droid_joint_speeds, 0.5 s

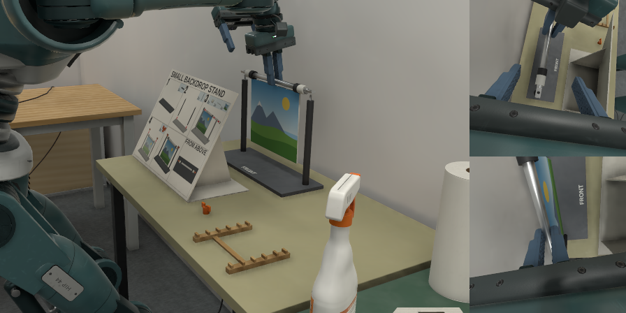R joints 92 3 -94 58 -96 81 -33, 585 14 234, 19 1 -98, -98 0 -19, 12. L joints 79 35 -65 67 -71 83 -62, 580 142 300, 0 -65 -76, -100 1 -1, 80. Torso joints 349. Base. Camera -153 -1073 465, 48 82 -31, 87 -50 2

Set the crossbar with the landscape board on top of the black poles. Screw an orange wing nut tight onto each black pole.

[0.00, -0.03, -0.02, -0.05, 0.00, 0.02, -0.02, 1.00, 0.00, 0.00, 0.00, 0.00, 0.00, 0.00, 0.00, 0.27, 0.000, 0.000, 0.000, 0.000]
